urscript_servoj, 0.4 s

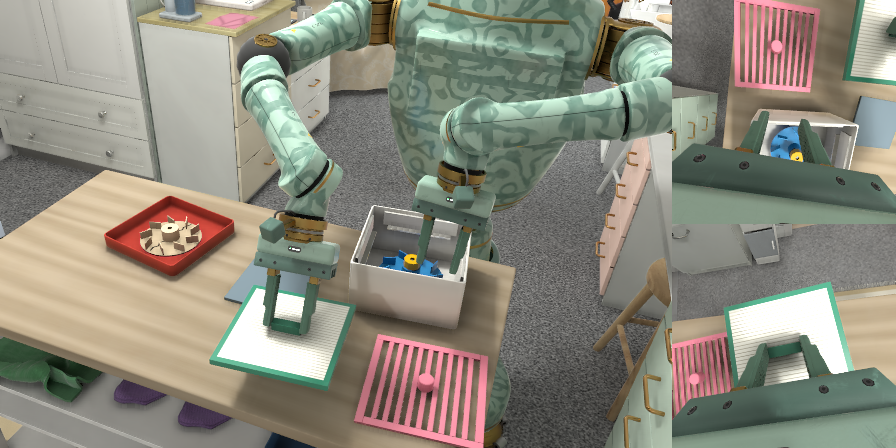R joints 93 26 -102 70 -130 62 33, 682 -154 102, 52 3 -86, 8 -100 1, 43. L joints 104 14 -104 92 -122 86 51, 513 28 142, 23 -7 -97, -7 -100 5, 42. Torso joints 312. Base. Camera 1261 97 693, -79 -25 -56, -32 95 3
servoj([1.6284, 0.4572, -1.7727, 1.2183, -2.2617, 1.0840, 0.5828]) # right
rq_move(154) # right
servoj([1.8194, 0.2413, -1.8090, 1.5984, -2.1227, 1.4957, 0.8955]) # left
rq_move(158) # left
set_torso([0.312])
set_base([0.000, 0.000, 0.0000])

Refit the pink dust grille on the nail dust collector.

servoj([1.7672, 0.5756, -1.7944, 1.5712, -2.3401, 1.2592, 0.7259]) # right
rq_move(166) # right
servoj([1.7456, 0.3632, -1.8277, 1.4918, -2.1874, 1.2298, 0.6027]) # left
rq_move(151) # left
